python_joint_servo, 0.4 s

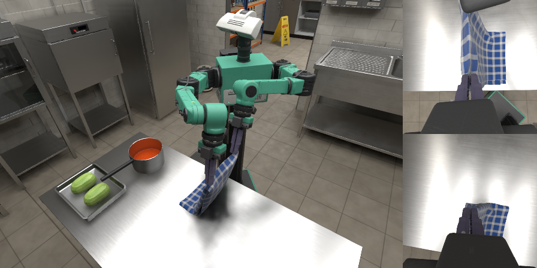R joints 106 29 -97 36 -92 87 -132, 635 -269 248, 26 -13 -95, -66 -75 -8, 2. L joints 100 1 -84 84 82 -81 43, 504 -151 250, 31 -24 -92, -66 -75 -3, 4. Torso joints 837. Camera 1131 -335 831, -79 8 -61, 13 99 -4
right.servo_j([1.847, 0.512, -1.701, 0.628, -1.601, 1.511, -2.306])
right.gripper.move(0.002)
left.servo_j([1.749, 0.018, -1.470, 1.467, 1.438, -1.411, 0.742])
left.gripper.move(0.004)
torso.move(0.837)

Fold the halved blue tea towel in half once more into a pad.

right.servo_j([1.883, 0.558, -1.596, 0.654, -1.519, 1.424, -2.267])
right.gripper.move(0.000)
left.servo_j([1.890, 0.013, -1.476, 1.409, 1.459, -1.508, 0.651])
left.gripper.move(0.000)
torso.move(0.835)
